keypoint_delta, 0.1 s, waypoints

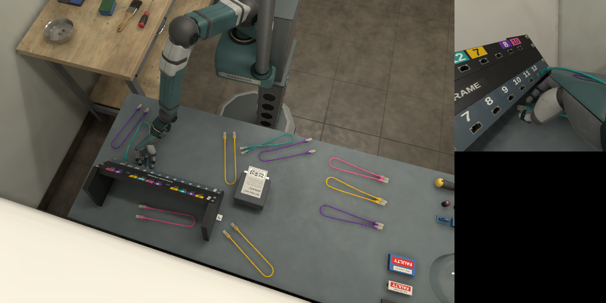R -401 1223 442, 4 64 -77, -100 1 -4, 12, tips 15 28 125, 16 66 125, 6 44 75. Base. Camera 2090, -5 93 38, 100 5 0

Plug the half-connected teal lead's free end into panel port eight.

R499508500503500500493500500t500500500i500500500m500500500 B500500500
